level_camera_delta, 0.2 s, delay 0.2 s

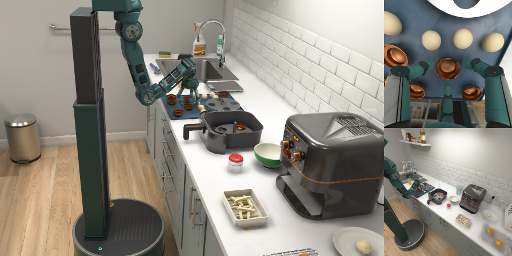R 25 833 2015, 0 100 0, -20 0 -98, 63, tips 0 -40 153, 34 20 153, -35 20 153. Base. Camera 878, 2 44 90, 100 -5 0

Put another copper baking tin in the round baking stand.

R500516500500500500499i500500500m500500500 B500500500
